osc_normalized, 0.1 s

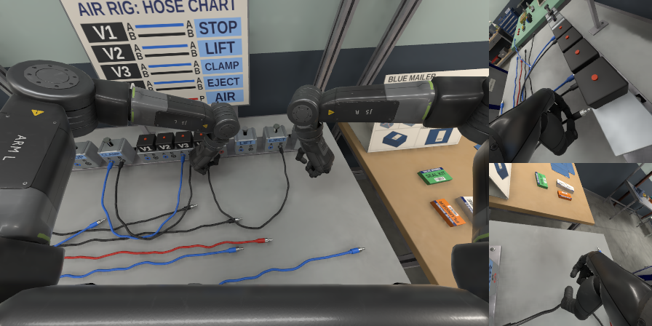R 391 -196 950, 11 18 -98, -54 -81 -21, 9, tips 18 30 106, 18 64 108, 7 43 74, -10 40 66, -21 39 60. L 429 122 892, 3 -17 -99, 21 -96 17, 0, tips 18 -38 106, 19 -54 107, 7 -45 62, -10 -43 56, -22 -42 50. Base. Head 0 54. Camera 71 -1 1426, 58 0 -82, 0 -100 0

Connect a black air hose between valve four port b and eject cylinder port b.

[0.000, 0.000, 0.000, 0.000, 0.000, 0.000, 0.81, 0.000, 0.000, 0.000, 0.000, 0.000, 0.000, 0.000, 0.000, 0.000, 0.000, 0.000, 0.000, 0.000, 0.000, 0.000, 0.021, 0.003, 0.000, 0.000, 0.000, 0.000, 0.99, 0.000, 0.000, 0.000, 0.000, 0.000, 0.000, 0.000, 0.000, 0.000, 0.000, 0.000, 0.000, 0.000, 0.000, 0.000, 0.000, 0.000, 0.000, 0.000, 0.000]
